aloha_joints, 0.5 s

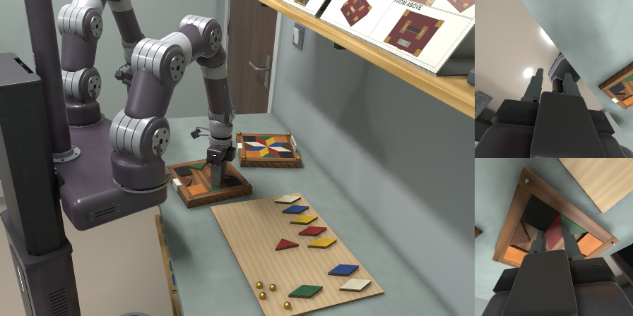R joints -24 26 41 93 0 20 80, 387 -44 43, 0 0 -100, -84 -55 0, 37. L joints 35 16 16 119 1 28 -18, 325 370 159, 1 0 -100, 30 -95 1, 42. Torso joints 773. Base. Camera -314 -972 756, 56 67 -48, 79 -61 6
[0.606, 0.277, 0.288, 2.079, 0.019, 0.488, -0.321, 0.45, -0.414, 0.459, 0.709, 1.621, 0.003, 0.351, 1.401, 0.40, 0.773, 0.000, 0.000, 0.000]

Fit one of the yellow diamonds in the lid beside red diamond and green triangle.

[0.605, 0.276, 0.288, 2.079, 0.018, 0.488, -0.319, 0.45, -0.328, 0.368, 0.690, 1.683, 0.002, 0.398, 1.286, 0.44, 0.773, 0.000, 0.000, 0.000]
